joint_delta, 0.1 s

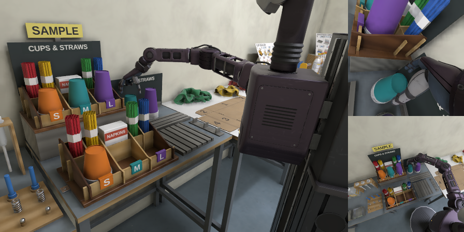R joints 100 46 -104 61 103 -51 -6, 650 -290 135, 0 0 -100, 95 31 0, 75, tips 12 -5 105, 20 83 106, 5 83 106, -8 34 55, -18 33 50. Torso joints 569. Base. Camera 127 613 452, 29 -87 -39, -94 -33 5

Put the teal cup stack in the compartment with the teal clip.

R495501500502498505501498t500502500i500498500m500498500r500500500l500500500 B500500500
